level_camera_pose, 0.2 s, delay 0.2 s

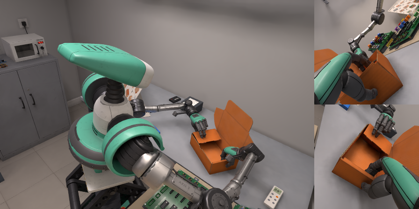R 392 792 713, 1 100 4, -28 -4 96, 4, tips 15 39 123, 22 57 123, 6 58 123, -10 43 55, -22 42 50. L 295 775 904, 35 72 -60, -6 66 75, 56, tips 17 -9 124, 24 -83 125, 6 -78 125, -10 -41 64, -21 -40 58. Base. Camera 843, 3 54 84, 100 -5 0
R598698428501600504472496596004t500500500i500500500m500500500r500500500l500500500 L574694476535572440494566575056t500500500i500500500m500500500r500500500l500500500 B500500500

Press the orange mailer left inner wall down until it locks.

R598701428499600504472496596000t504526488i499493497m500492497 L575696476534578448490558581039t497491500i500501500m500501500r500500499l500500499
